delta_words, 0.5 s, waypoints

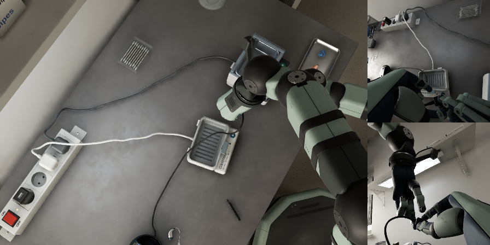R 152 855 269, -75 5 -67, -55 -61 57, 0, tips 12 32 105, 13 48 106, 5 38 54, -8 35 48. L 138 842 259, 42 89 19, 81 -46 37, 25, tips 13 -13 104, 12 -65 105, 6 -36 62, -8 -34 55. Camera 1037, 1 97 25, 100 -1 0

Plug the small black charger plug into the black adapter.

R right 1 up 1 near 2 tipnear 13 cw 6 tipright 5 open 1t501510497i501492497m500500500r500500500 L left 9 up 29 near 16 tipaway 12 ccw 6 tipleft 6t500500500i500500500m500500500r500500500
